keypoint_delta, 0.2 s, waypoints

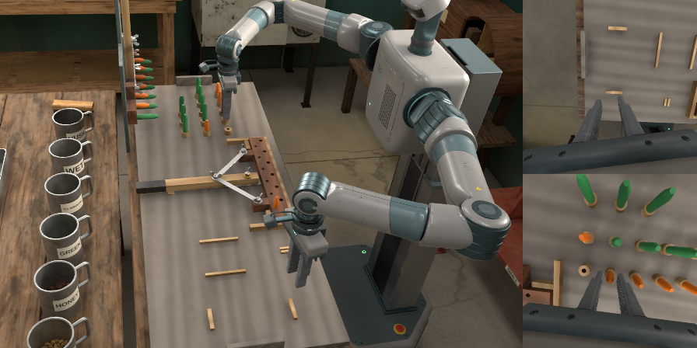R -33 1137 1685, 0 100 0, -20 0 98, 30. L 167 1023 862, 0 100 1, -39 -1 92, 34. Base. Camera 1204, 5 64 77, 100 -8 0

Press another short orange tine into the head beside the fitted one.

R499511500500500499500500499 L500500500 B500500500
